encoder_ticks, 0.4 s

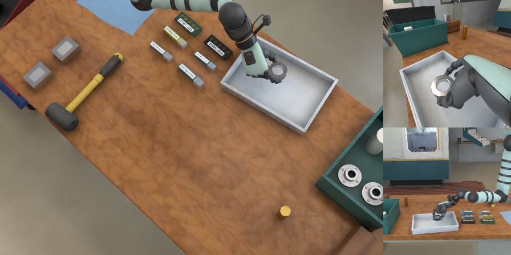R joints -119 4 105 50 -57 35, -137 508 67, -45 40 -80, 73 69 -7, 34, tips 15 12 124, 23 79 126, 5 45 63, -12 43 56, -28 40 51. Torso joints 338. Base. Camera 428 790 1310, -19 -27 -94, -68 73 -7
696,2091,3245,2616,1399,2445,34,15,12,124,23,79,126,5,45,63,-12,43,56,-28,40,51,338,0,0,2048

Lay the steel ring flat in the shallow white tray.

691,2088,3244,2614,1402,2449,19,20,41,118,21,51,119,5,44,63,-12,42,56,-27,40,51,338,0,0,2048
